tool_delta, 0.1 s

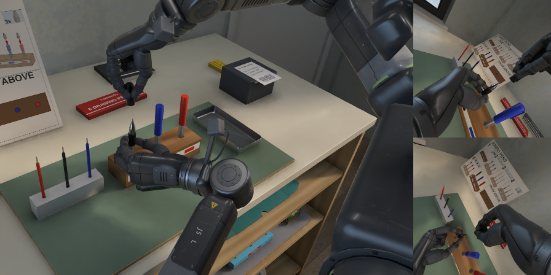R -98 383 629, 1 100 1, -98 1 22, 2, tips 15 37 124, 23 49 124, 6 59 126, -10 42 56, -22 41 51. L -87 485 605, -48 21 85, 87 0 49, 9, tips 15 -35 124, 24 -58 125, 6 -58 125, -10 -42 56, -22 -41 51. Base. Camera 1376, 7 60 80, 99 -12 0

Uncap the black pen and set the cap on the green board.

R477513501500500456498t499513495i500499500m499487494r500502499l500500500 L500500501500500500491t501484494i498509497m500508497r500500501l501501501 B500500500
